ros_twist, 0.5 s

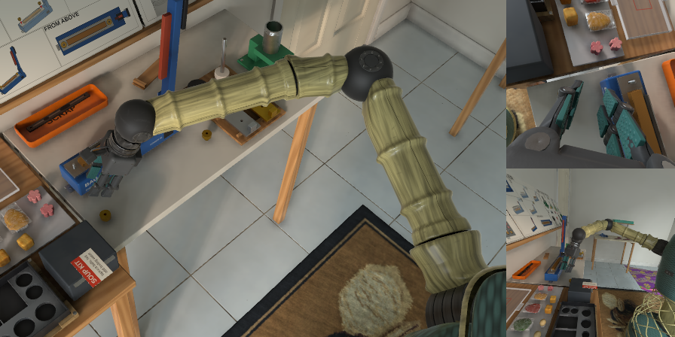R 876 -149 88, 33 24 -91, 70 -72 6, 36. Base. Camera 307 359 1172, 22 -55 -81, -86 -50 10

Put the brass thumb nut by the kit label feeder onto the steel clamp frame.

twist: {linear: {x: -0.049, y: 0.067, z: -0.035}, angular: {x: 0.29, y: -0.20, z: -0.41}}
gripper: {position: 0.036}
cmd_vel: {linear: {x: 0.000, y: 0.000}, angular: {z: 0.000}}
